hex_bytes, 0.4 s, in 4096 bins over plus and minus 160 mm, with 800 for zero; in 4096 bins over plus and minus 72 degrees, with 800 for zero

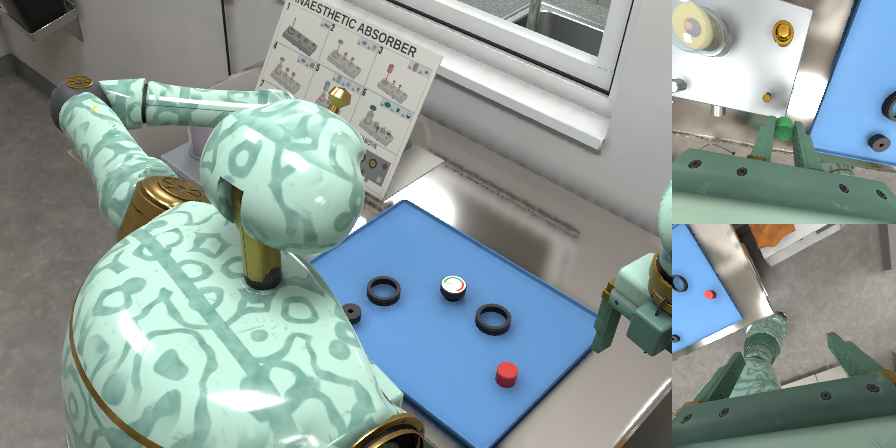R 310 632 491, 0 100 0, 55 0 -84, 110. L -102 903 1064, 1 100 -1, 70 -1 -71, 23. Base. Camera 993, 0 66 75, 100 0 0

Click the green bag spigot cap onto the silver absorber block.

8008008008008008000008643387D1800800800E65800800800
